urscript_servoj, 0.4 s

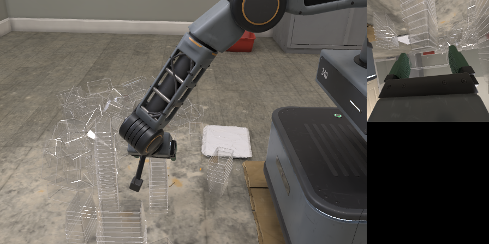R joints -7 91 57 -54 61 -37, 561 -73 186, -9 -73 -67, 99 -11 -1, 84. Torso joints 54. Camera 491 752 681, 0 -90 -44, -100 -1 2
servoj([-0.1149, 1.5874, 0.9931, -0.9463, 1.0570, -0.6506])
rq_move(27)
set_torso([0.054])

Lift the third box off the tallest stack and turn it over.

servoj([-0.1147, 1.5904, 0.9903, -0.9448, 1.0567, -0.6528])
rq_move(0)
